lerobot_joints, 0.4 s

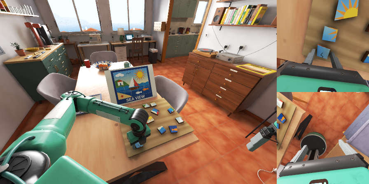R joints 101 65 -79 128 -73 104 -115, 425 -287 253, 0 0 -100, 0 -100 0, 110. L joints 70 45 -86 133 73 -92 141, 387 150 28, 0 0 -100, 80 -60 0, 53. Torso joints 529. Base. Camera 134 36 577, 74 34 -58, 41 -91 0
{"right_j1.pos": 101.4, "right_j2.pos": 64.7, "right_j3.pos": -79.2, "right_j4.pos": 127.5, "right_j5.pos": -73.0, "right_j6.pos": 103.6, "right_j7.pos": -114.7, "right_grip.pos": 100, "left_j1.pos": 70.3, "left_j2.pos": 45.0, "left_j3.pos": -86.4, "left_j4.pos": 133.4, "left_j5.pos": 72.6, "left_j6.pos": -92.1, "left_j7.pos": 141.0, "left_grip.pos": 48, "t1.pos": 529.3, "forward.pos": 0.0, "left.pos": 0.0, "turn_left.pos": 0.0}

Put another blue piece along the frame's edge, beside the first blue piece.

{"right_j1.pos": 101.4, "right_j2.pos": 64.8, "right_j3.pos": -79.2, "right_j4.pos": 127.5, "right_j5.pos": -73.0, "right_j6.pos": 103.6, "right_j7.pos": -114.7, "right_grip.pos": 100, "left_j1.pos": 70.3, "left_j2.pos": 45.1, "left_j3.pos": -86.3, "left_j4.pos": 133.4, "left_j5.pos": 73.1, "left_j6.pos": -92.1, "left_j7.pos": 140.9, "left_grip.pos": 24, "t1.pos": 529.3, "forward.pos": 0.0, "left.pos": 0.0, "turn_left.pos": 0.0}
